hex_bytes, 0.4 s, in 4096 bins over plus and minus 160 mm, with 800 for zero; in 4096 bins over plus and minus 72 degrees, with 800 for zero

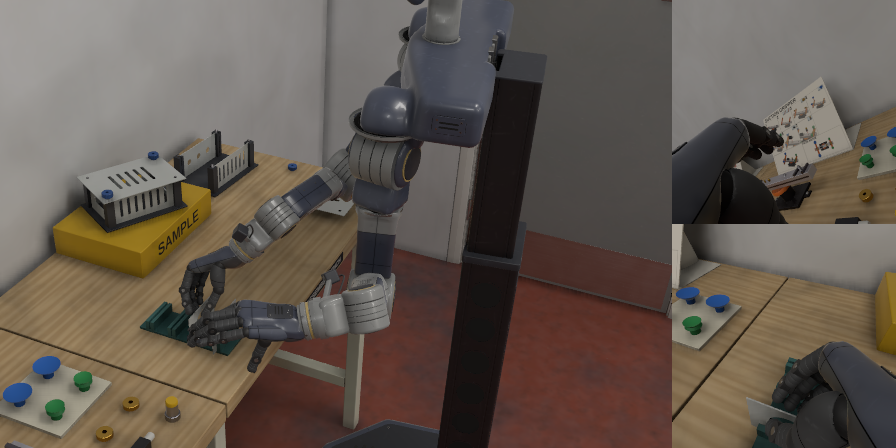R -229 1078 1372, -18 84 -51, -94 0 34, 15, tips 15 32 125, 21 62 125, 4 62 125, -12 62 122, -27 64 110. L -143 933 1089, -64 77 -5, 76 64 7, 96, tips 15 12 123, 21 -106 124, 4 -106 125, -13 -107 122, -28 -104 102. Base. Camera 2009, 2 54 84, 100 -4 0

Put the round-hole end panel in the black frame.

800800800800800800FFF80185780180078F8068007A38068007AB8017FF798801800800800800800800000800800800800800800800800800800800800800800800800800800
